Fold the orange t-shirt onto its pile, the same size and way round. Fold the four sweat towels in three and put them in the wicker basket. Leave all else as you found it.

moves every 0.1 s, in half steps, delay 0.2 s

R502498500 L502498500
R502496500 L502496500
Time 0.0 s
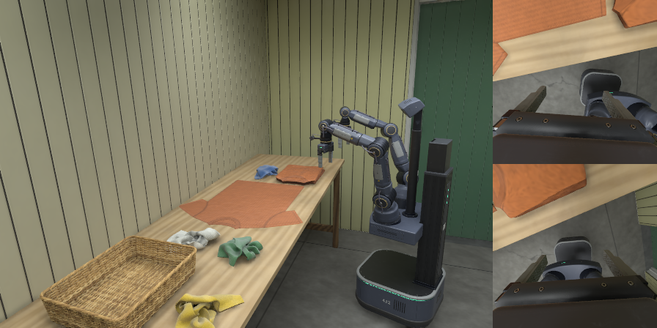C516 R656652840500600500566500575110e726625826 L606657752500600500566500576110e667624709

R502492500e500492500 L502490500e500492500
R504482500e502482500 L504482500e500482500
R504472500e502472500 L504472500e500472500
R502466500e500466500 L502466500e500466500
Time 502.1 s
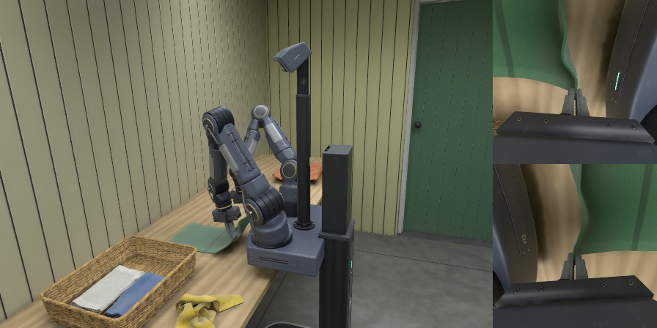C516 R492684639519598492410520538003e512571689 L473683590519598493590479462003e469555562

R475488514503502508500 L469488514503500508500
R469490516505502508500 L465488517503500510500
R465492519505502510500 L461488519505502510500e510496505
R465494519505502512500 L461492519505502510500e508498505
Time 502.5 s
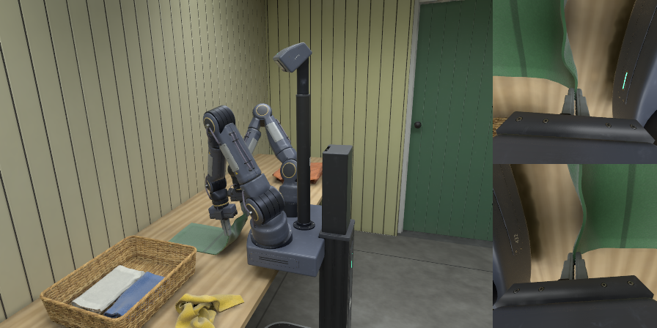C516 R487682642514599493409515539003e514570689 L467681593515599494591484461003e470554562

R465496519505502510500 L461494519505502512500
R465498517505502508500 L463496519503502510500
R465500515 L461500519
R469504514500500500500 L463504517
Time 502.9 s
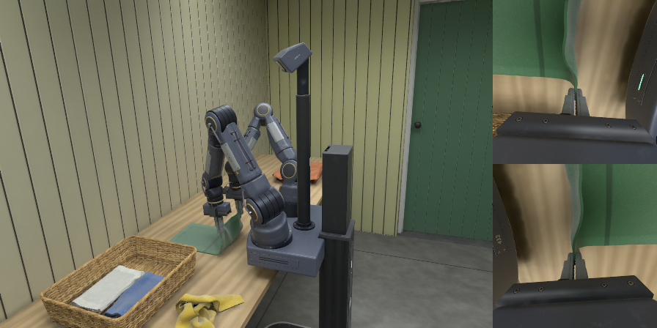C516 R479682646507600497409508541003e515569688 L459679597507600497591492459003e471554562

R469508514 L465508517
R469512516498500498500e479528518 L465512517500500498500
R469516514498500498500e477530518 L465516515
R469518514498500496500 L465518517500500496500
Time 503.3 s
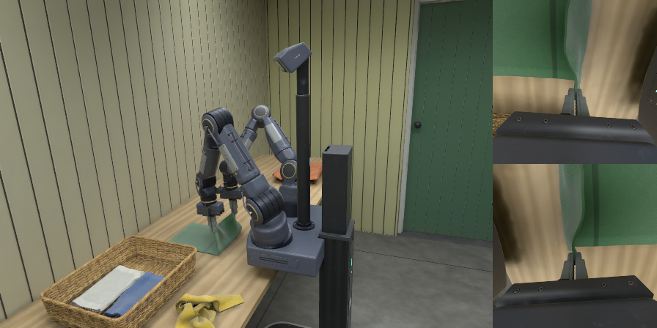C516 R472683649507600497409507541003e512571689 L451681601506600497591493459003e468556565

R473518512500500496500 L467520514498500496500
R475516512500500494500 L469520514498500496500
R475518510498500494500 L473522514498500494500
R477520510495500492500 L475524512497500492500
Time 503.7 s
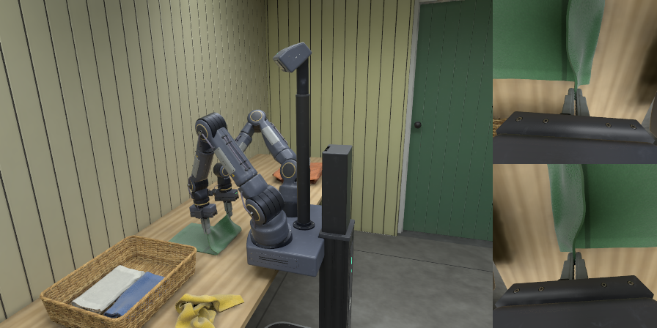C516 R466687652510599495409511541003e507577692 L443685604510599495591489459003e462561569

R479524510495500492500 L475526510497500492500
R479526510497500492500 L475526510497500492500
R480526507497500492500 L479528510495500492500
R482526507497500492500 L481530509495500492500
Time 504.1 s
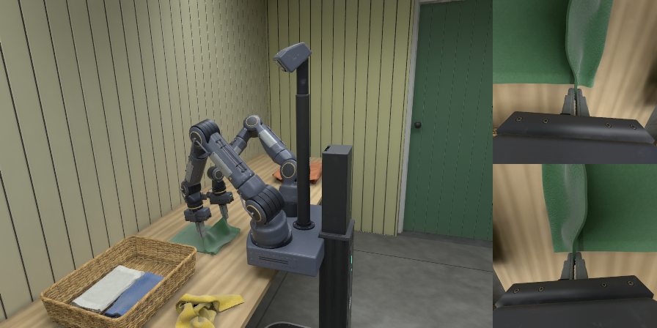C516 R461692655515599492410517540003e502584694 L438690607515599493590484459003e455567573

R486524507498500494500 L484528507497500492500
R488522505498500494500 L486524505497500492500
R492518503498500494500 L488520503498500494500
R494514500 L492516503
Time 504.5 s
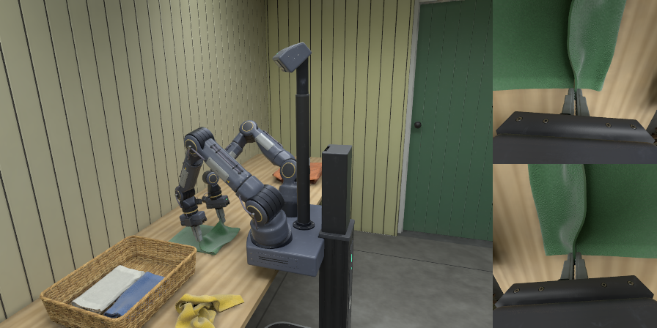C516 R457697657520597491411522540003e497590695 L434696609521597490589477460003e449575576

R494510500498500498500 L494512502500500498500
R496506500 L498508500500500498500
R500504500500500498500 L498504500
R502500500
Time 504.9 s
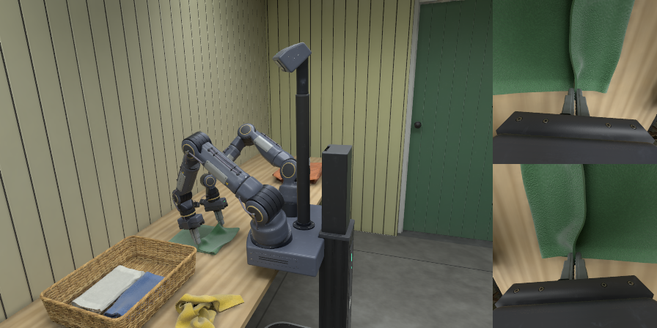C516 R455700657523597489412525539003e495594695 L432700610523597489588475460003e446579578

hold
hold
R500498500500500500510 L502498498500500500510
R496498500
R494498502 L500498500
